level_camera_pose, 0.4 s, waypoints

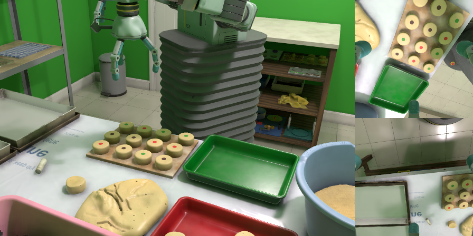R -250 315 1410, 0 100 0, 51 0 -86, 142, tips 0 -82 147, 71 41 147, -71 41 147. L -127 348 1004, 0 100 1, -53 0 85, 122, tips 0 69 147, 60 -35 147, -60 -35 147. Base. Camera 649, 1 45 89, 100 -2 0
R438579603500600500551500414142t500500500i500500500m500500500 L468587501500600501447500585122t500500500i500500500m500500500 B500500500

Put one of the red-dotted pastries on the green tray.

L458597503500600500445500584094t500490500i485509500m515509500
